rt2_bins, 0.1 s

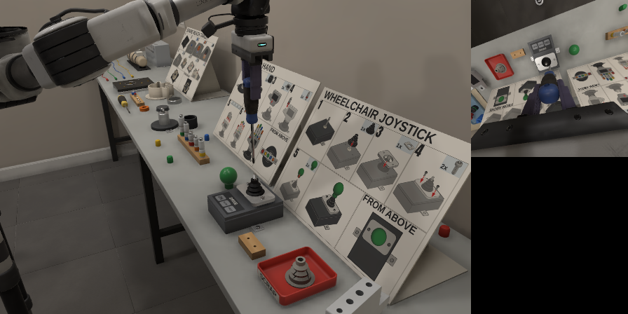R 665 -316 297, 0 1 -100, 25 97 1, 31. Base. Camera 172 -988 541, 50 75 -43, 82 -57 -4

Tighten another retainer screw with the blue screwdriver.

0 127 123 128 127 127 169 203 128 128 128
